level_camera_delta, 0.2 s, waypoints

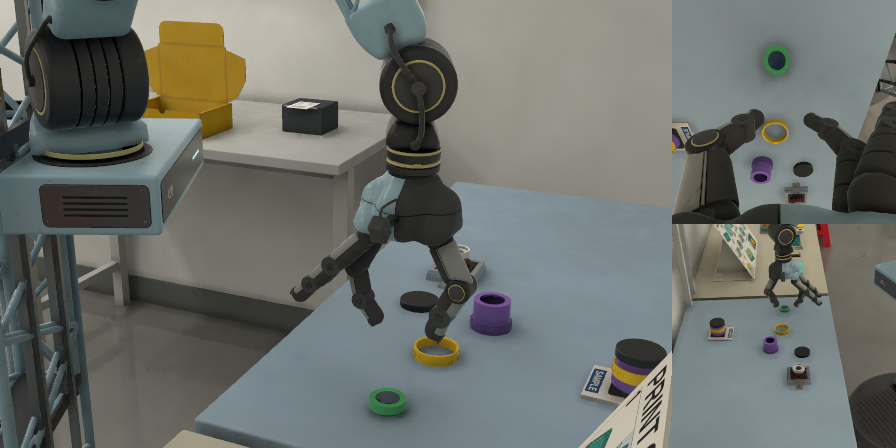R 83 422 893, -2 100 2, -88 -2 48, 54, tips 0 -40 176, 30 124 157, 0 38 178, -30 125 157. Camera 507, 0 33 94, 100 -1 0

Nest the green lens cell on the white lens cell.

R484512453499497500501t500500500i500499501m500501500r500500500
